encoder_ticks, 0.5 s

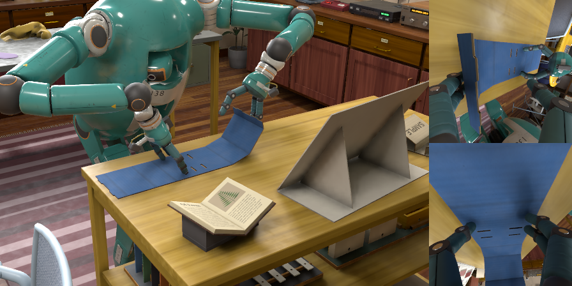R joints 40 80 -24 130 88 -64 -114, 382 -207 22, 6 46 -89, -97 24 5, 84, tips 0 -52 145, 12 50 146, -12 49 147. L joints 99 60 -72 111 -71 52 -39, 433 -11 102, -15 -62 -77, -19 -74 64, 97, tips 0 55 145, 12 -59 146, -12 -59 147. Torso joints 387. Base. Camera 1357 -1132 687, -61 68 -41, 74 67 1
2507,2959,1771,3524,3049,1314,753,84,0,-52,145,12,50,146,-12,49,147,3170,2728,1225,3315,1242,2637,1600,97,0,55,145,12,-59,146,-12,-59,147,387,0,0,2048

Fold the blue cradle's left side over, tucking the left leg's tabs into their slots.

2499,2955,1765,3526,3030,1322,757,87,0,-54,146,12,51,148,-12,50,147,3220,2592,1217,3288,1224,2539,1705,92,0,55,145,12,-53,147,-12,-54,146,386,0,0,2048
